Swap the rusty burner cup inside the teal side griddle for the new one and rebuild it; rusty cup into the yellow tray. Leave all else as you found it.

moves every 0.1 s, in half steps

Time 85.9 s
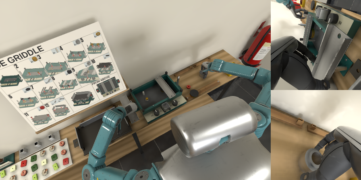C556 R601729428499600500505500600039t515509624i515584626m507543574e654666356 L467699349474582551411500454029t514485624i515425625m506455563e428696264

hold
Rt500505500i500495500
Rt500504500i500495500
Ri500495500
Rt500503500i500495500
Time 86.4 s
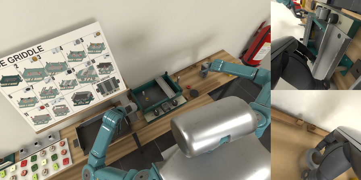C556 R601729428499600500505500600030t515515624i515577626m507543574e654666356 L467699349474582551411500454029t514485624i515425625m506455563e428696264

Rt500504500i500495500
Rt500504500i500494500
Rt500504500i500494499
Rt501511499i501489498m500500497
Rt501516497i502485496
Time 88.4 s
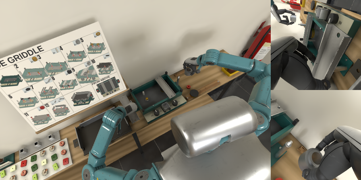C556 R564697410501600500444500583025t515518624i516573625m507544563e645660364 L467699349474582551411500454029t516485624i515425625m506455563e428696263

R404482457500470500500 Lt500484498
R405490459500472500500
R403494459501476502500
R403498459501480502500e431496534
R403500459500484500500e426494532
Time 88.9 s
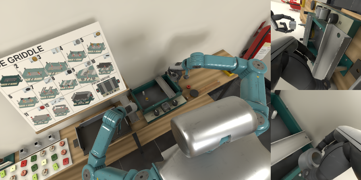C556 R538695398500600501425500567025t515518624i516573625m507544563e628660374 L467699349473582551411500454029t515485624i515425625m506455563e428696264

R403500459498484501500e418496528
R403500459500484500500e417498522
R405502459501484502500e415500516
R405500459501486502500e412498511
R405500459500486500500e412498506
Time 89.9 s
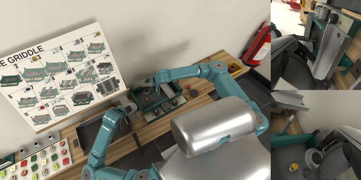C556 R494707379501600501412500548025t515518624i516573625m507544563e588665378 L467699349474582551411500454029t515485624i515425625m506455563e428696264

R495560497
R498536499
R498514499501500502500
hold
hold
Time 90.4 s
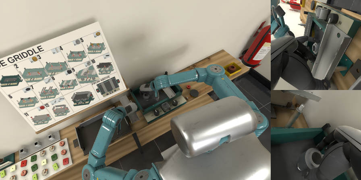C556 R493716379500600501412500547025t515518624i516573625m507544563e588670377 L467699349474582551411500454029t515485624i515425625m506455563e428696264

hold
R502510499
R502522499
R502528499
R500526500
R500524500
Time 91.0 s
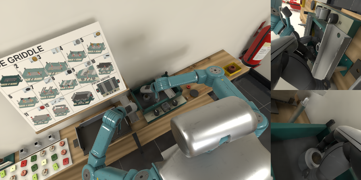C556 R494721379500600501412500547025t515518624i516573625m507544563e588673377 L467699349474582551411500454029t515485624i515425625m506455563e428696264

R500522500t503517497i501484497m500501500
R500514500 Lt499484497
hold
hold
Rt501513498i501488498
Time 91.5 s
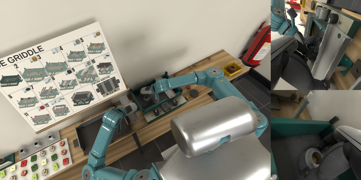C556 R494724379500600501412500547026t516518624i515573625m507545563e588675377 L467699349474582551411500454029t514485624i515425625m506455563e428696264

Rt500504499i500496499
Rt500499500i500501500
Rt500499500
Rt500498500i501501500
Rt500498500i500502500
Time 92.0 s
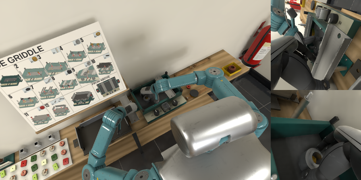C556 R494724379500600501412500547029t516516624i515575626m507545563e588675377 L467699349474582551411500454029t514485624i515425625m506455563e428696264

Rt500494500i500507500m500499502
Rt499490500i500511500m500499505
Rt499489500i500513500m500498507
Rm500499507
Rm500500506
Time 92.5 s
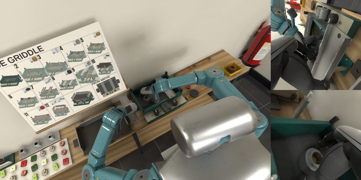C556 R494724379500600501412500547045t515506624i515588626m507543569e588675377 L467699349474582551411500454029t514485624i515425625m506455563e428696264

hold
R500498500m500500503
hold
R500494500 Lt502484498
R500478500e501480504
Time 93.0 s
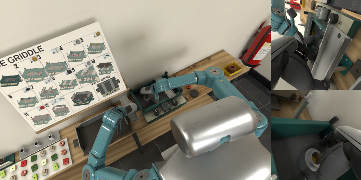C556 R494723379500600501412500547049t515503624i515590626m507543574e588674377 L467699349474582551411500454029t514485624i515425625m506455563e428696264

R500456500
R500430500
R506416500
R530420504500502500500
R559438508500506500500
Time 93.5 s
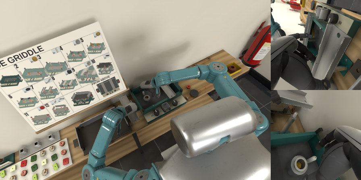C556 R496706379500600501412500548049t515503624i515590626m507543574e590665378 L467699349474582551411500454029t515485624i515425625m506455563e428696264

R584466509498508501500
R599490511498510499500e594490500
R603500512499512498500e598492493
R605500511499512498500
R605500511500510500500
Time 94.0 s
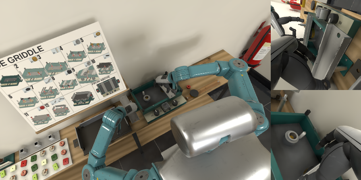C556 R521702382500600500417500556049t515503624i515590626m507543574e614662378 L467699349474582551411500454029t515485624i515425625m506455563e428696263

R605502511500510500500
R603502512498510499500
R603500512498510499500
R603500512499510498500
R603504512499510498500
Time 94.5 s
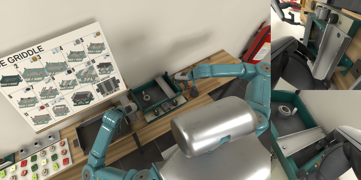C556 R549702386500600500423500563049t515503624i515590626m507543574e641662367 L467699349474582551411500454029t515485624i515425625m506455563e428696263

R600518509500508500500
R595536504500508500500
R579552498
R559562494
R540556495
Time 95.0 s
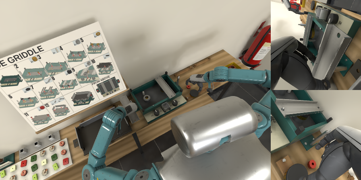C556 R572712387500600500426500568049t515503624i515590626m507543574e660661349 L467699349474582551411500454029t515485624i515425625m506455563e428696263

R527542494
R514522498500502500500
Lt500484498
hold
hold
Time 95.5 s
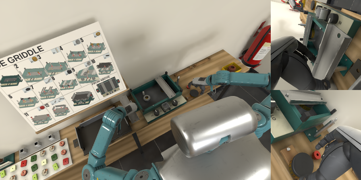C556 R576718386500600500427500568049t515503624i515590626m507543574e662661346 L467699349474582551411500454029t515485624i515425625m506455563e428696263

R498514501
R498530501
R498540501498500499500
R498540501
R500536500500500500500
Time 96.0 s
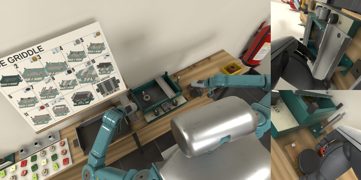C556 R575726386500600499427501568049t515503624i515590626m507543574e661663348 L467699349474582551411500454029t515485624i515425625m506455563e428696263

R499528498
R499516498
R500506500
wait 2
Rt500503500i500498500
Rt500505500i500496500
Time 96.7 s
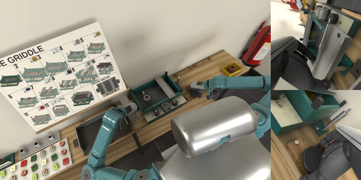C556 R575729386500600499427501568047t515504624i515589626m507543574e661664348 L467699349474582551411500454029t515485624i515425625m506455563e428696263

Rt500505500
Rt500505500i500496500
Rt500504500i500496500
Rt500504500i500496500
Rt500504500i500496500
